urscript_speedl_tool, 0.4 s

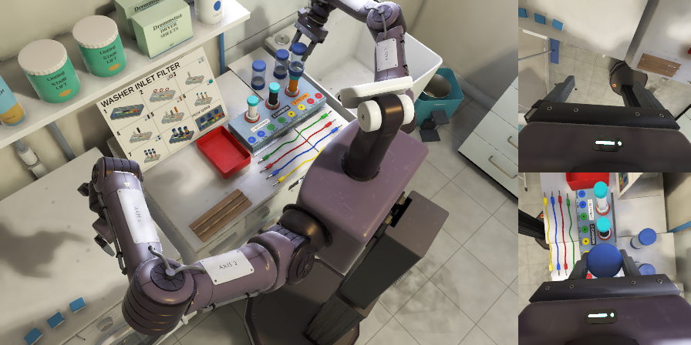R 190 1070 1144, -38 87 -32, -64 0 77, 55. L -283 994 404, 0 100 0, 62 0 79, 110. Base. Camera 1320, 4 86 51, 100 -5 0

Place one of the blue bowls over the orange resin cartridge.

speedl(in_tool([-0.059, -0.002, 0.117, 0.00, 0.00, 0.00]), a=5) # right
rq_move(163) # right
speedl(in_tool([0.000, 0.000, 0.000, 0.00, 0.00, 0.00]), a=5) # left
rq_move(0) # left
set_base([0.000, 0.000, 0.000])
